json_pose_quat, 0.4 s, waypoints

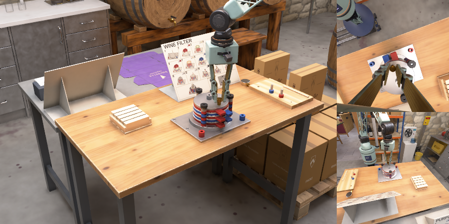R 688 322 137, 0 0 -100, 48 88 0, 24. Camera -432 1355 899, 72 -49 -48, -57 -82 -2
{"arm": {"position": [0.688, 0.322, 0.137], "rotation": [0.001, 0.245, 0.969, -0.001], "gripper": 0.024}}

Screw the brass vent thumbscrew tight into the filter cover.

{"arm": {"rotation": [0.001, 0.313, 0.950, -0.001], "gripper": 0.015}}
